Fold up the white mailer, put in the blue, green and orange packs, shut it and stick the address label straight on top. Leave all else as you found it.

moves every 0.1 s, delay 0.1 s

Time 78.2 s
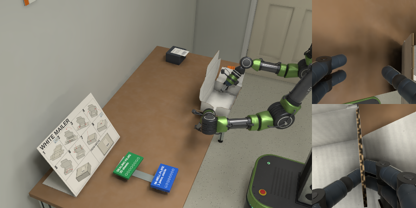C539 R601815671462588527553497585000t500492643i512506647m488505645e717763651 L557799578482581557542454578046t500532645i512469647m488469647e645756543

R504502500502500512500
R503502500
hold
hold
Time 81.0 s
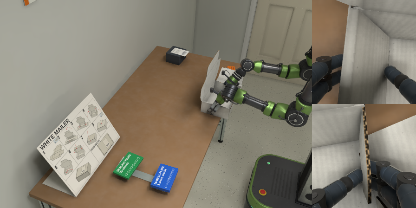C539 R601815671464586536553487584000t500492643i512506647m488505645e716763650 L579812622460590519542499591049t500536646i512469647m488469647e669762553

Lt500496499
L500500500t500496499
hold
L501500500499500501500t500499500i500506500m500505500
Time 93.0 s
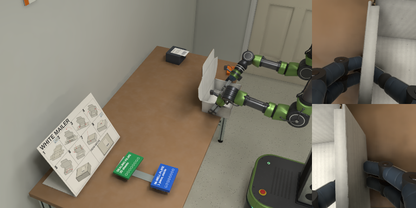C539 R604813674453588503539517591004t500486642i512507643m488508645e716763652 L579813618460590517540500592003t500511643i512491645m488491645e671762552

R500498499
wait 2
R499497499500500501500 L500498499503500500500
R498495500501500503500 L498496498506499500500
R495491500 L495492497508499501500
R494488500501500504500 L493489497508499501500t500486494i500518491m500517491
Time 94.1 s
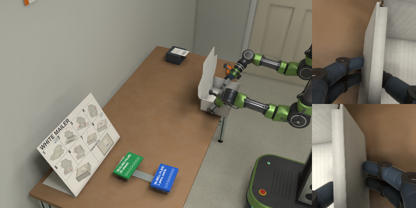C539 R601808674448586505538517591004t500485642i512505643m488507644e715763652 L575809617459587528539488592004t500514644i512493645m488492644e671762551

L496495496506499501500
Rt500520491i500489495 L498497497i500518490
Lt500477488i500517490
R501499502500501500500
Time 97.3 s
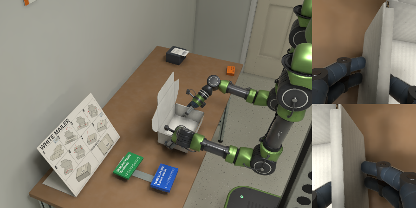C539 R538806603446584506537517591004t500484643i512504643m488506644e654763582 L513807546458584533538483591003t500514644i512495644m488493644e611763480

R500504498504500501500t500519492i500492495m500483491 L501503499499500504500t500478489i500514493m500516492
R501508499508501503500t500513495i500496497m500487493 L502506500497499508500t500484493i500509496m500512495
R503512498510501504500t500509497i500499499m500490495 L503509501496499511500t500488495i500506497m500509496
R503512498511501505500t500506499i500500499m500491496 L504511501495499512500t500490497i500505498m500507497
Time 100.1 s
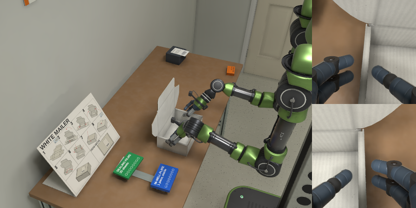C539 R540796601446581522537499593029t500475645i512521646m488522646e659763579 L516794541453586519539501592026t500521645i512477647m488478647e613763479

R545459523479501504500m500501500 L492471426492498477500t500503501
R553467528480501511500 L490487417494498485500
R554471529481501514500m500499500 L490500414496497493500
R547476525484501513500t500499500 L490510416499496499500
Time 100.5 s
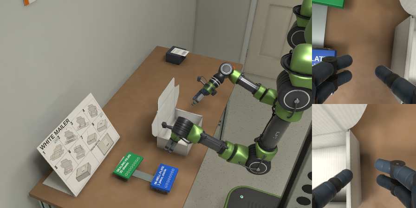C539 R555784609440580503537524590030t500476645i512523646m488523646e665763575 L513788515470595513537499593030t500524645i512477646m488477647e605762479

R537481519488501510500 L490515421500496501500
R523488512493500506500 L491515433500496502500
L493512448499497502500
L496507468
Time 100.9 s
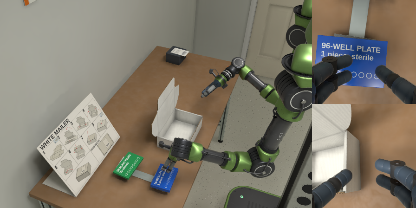C539 R564779614433574495534537587030t500475645i512523646m488523646e667762572 L510792492468594512533499594030t500524646i512477646m488477647e605762476

R502499501499500500500
L500501494
hold
R501500500 L501500499
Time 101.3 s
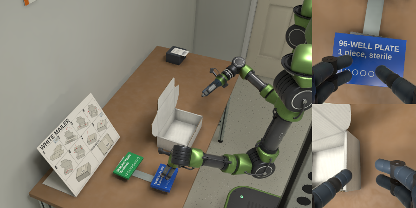C539 R565779614433574494534538586030t500475645i512523646m488523646e667762572 L510793488467594511533500594030t500524646i512477646m488477647e605762475

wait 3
R502501500
R502501501 L502499500
hold
hold
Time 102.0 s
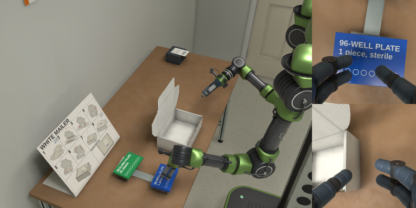C539 R565779614433574494534538586030t500475645i512523646m488523646e667762572 L510793488467594511533500595030t500524646i512477646m488477647e605762475

R501500500
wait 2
Lt500505501i500496501m500496501
Lt500525503i500476503m500476503
Lt500553497i500448498m500451498
Lt500563486i500433485m500439489
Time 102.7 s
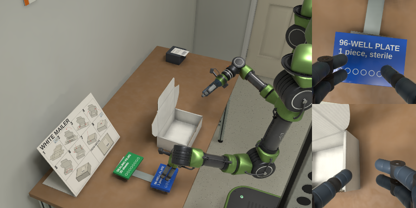C539 R565779614433574494534538586030t500475645i512523646m488523646e667762572 L510793488468594511533500595077t500548649i512453650m488454650e605762475

Lt500553479i500450483m500448482
Lt500532482i500468482m500465481
hold
hold
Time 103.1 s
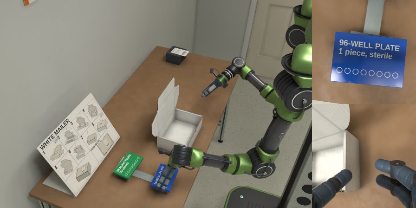C539 R565780614433574494534538586030t500475645i512523646m488523646e667762572 L510793488468594511533500595126t500602628i512400631m488401631e605762475

hold
L499507503500500498500t500494504i500505503m500506504
L498515506499501495500t500494504m500506503
L497521508498502494500m500506503
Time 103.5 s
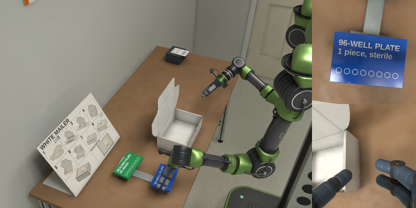C539 R565779614433574494534538586030t500475645i512523646m488523646e667762572 L510795489470595511533500594126t500599630i512402632m488404633e604762475

L497522508498502494500t500497501i500504502m500505503
L498520506498501496500t500496502i500505502m500506504
L499519504t500495503i500505502m500505504
L500517501t500494504i500505503m500505504
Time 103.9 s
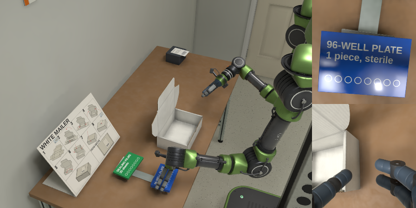C539 R565780614433574494534537586030t500475645i512523646m488523646e667762572 L509802491475596509534500594126t500594633i512408635m488411637e602761476

L501516500t500494505i500505504m500505504
L501511500m500506504
Lt500496503i500504503m500506504
Lt500494504i500505504m500506504
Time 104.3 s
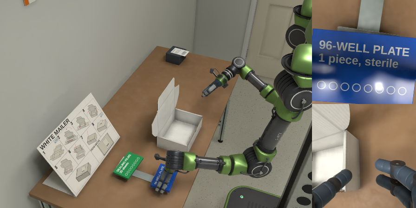C539 R565779614433574494534538586030t500475645i512523646m488523646e667762572 L509807491475596509534500594126t500588637i512413638m488417641e602762476

Lt500494504i500505503m500505503
Lt500495503i500505503m500506503
Lt500495503i500505503m500506503
Lt500495503i500504503m500505503
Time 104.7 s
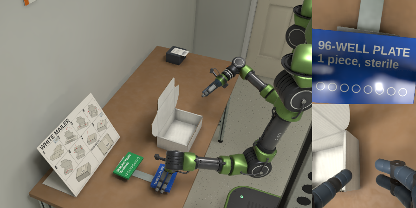C539 R565780614433574494534538586030t500475645i512523646m488523646e667762572 L509807491475596509534500594126t500582642i512418642m488423645e602762476

Li500504503m500504502
Lt500496503i500505503m500505501
Lt500501500i500506503m500501500
Li500506502
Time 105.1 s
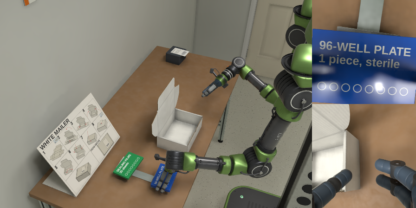C539 R565780614433574494534538586030t500475645i512523646m488523646e667762572 L509807491475596509534500594126t500579644i512424646m488426646e602762476

Lt500500499i500506501
Li500506501
Lt500493503i500502501m500504501
Lt500486506i500506503m500509503
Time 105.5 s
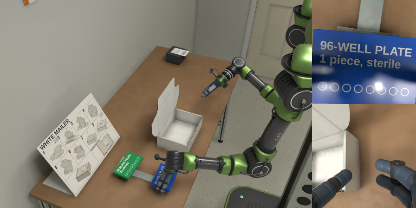C539 R565780614433574494534538586030t500475645i512523646m488523646e667762572 L509807491475596509534500594126t500579643i512428646m488426646e602762476

L501497500t500479507i500512504m500514504
L502487501t500479507i500515505m500515505
L503475506t500480506i500517504m500516504
L507464520500501500500
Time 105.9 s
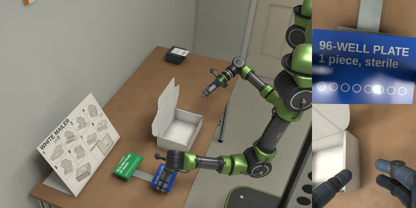C539 R565780614433574494534537586030t500475645i512523646m488523646e667762572 L509804492475596509534500594126t500575645i512428647m488428647e602762476

L513461537m500516504
L520471556
L524483570500501500500
L527494578500502500500
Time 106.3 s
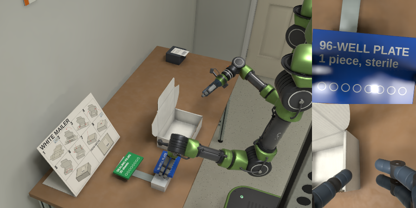C539 R565780614433574494534537586030t500475645i512523646m488523646e667762572 L514794508475597509535501594126t500575645i512429647m488429647e604762478

L527498581501502500500
L528500581501502500500
L528500581501502500500
L528500581501503500500
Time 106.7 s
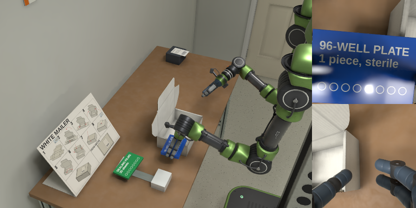C539 R565780614433574494534537586030t500475645i512523646m488523646e667762572 L522793535476597509537501593126t500575645i512429647m488429647e606762482

L528501581
L527505577
L524512570501502500500
L518526552
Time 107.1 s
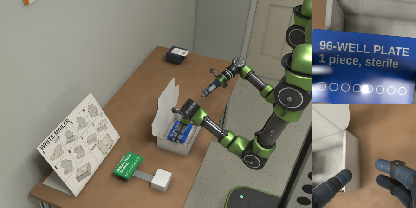C539 R565780614433574494534537586030t500475645i512523646m488523646e667762572 L531795561476597509539501592126t500575645i512429647m488429647e604761488

L511539532t500483505m500516504
L506546514
L502545504
L501537500
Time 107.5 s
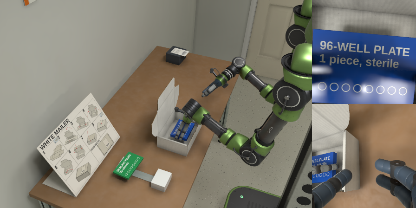C539 R565780614433574494534538586030t500475645i512523646m488523646e667762572 L533809569476597510540501592126t500575645i512429647m488429647e604761490

L500528499
L500516499
hold
hold
